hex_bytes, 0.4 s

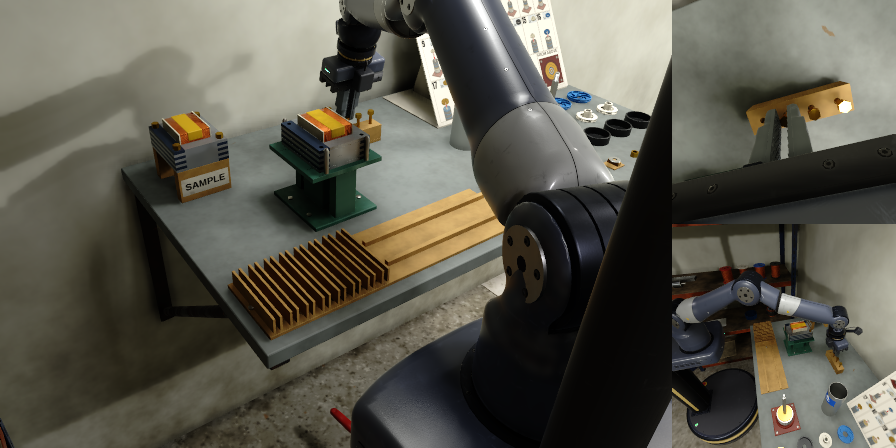R 24 501 1084, -12 98 17, 82 0 57, 10. Base. Camera 566, 1 58 82, 100 -1 0

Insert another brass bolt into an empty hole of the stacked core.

84C805687800800800FFD800800800
